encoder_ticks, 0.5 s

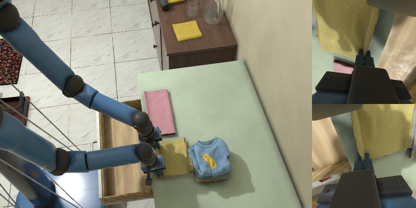R joints -1 13 78 1 -77 -87, 571 -204 825, 24 2 -97, 97 -4 24, 7. L joints -33 30 52 -7 -69 -58, 576 -72 826, 24 -3 -97, -97 3 -24, 6. Torso joints 755. Base. Camera 535 -806 2172, 4 58 -81, 99 -14 -5
2038,2195,2936,2060,1175,1058,7,1678,2389,2642,1974,1259,1392,6,755,0,0,2048

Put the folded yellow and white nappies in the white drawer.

2044,2103,3056,2062,1193,1051,4,1639,2291,2800,1937,1234,1433,4,755,0,0,2048
